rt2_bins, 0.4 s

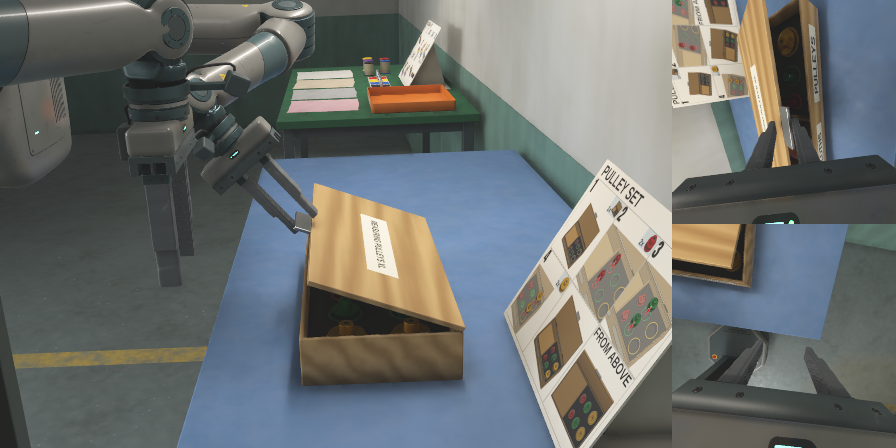R 396 -400 1058, 0 1 -100, 0 -100 -1, 77. L 522 -28 975, 64 0 -77, -77 0 -64, 29. Base. Camera 579 -1211 1379, 0 94 -33, 100 -1 -4

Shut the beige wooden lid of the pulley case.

0 128 128 128 128 128 128 102 119 128 99 128 119 128 197 128 128 128
